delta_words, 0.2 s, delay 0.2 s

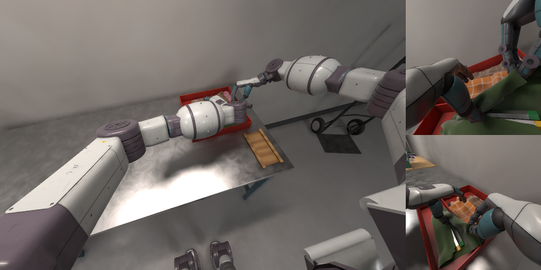R 196 577 645, -31 86 -41, -80 0 60, 0, tips 22 54 151, 32 70 154, 6 67 153. L 66 611 607, -14 94 32, 56 34 -75, 101, tips 21 3 153, 30 -118 155, 6 -118 155. Base. Head -14 54. Camera 673, 0 81 58, 100 0 0

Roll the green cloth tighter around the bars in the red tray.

R right 0t503524489i498480491m500492496 L left 1 away 7 tipaway 0 close 2t500498500i500500500m500500500 B500500500 E501500
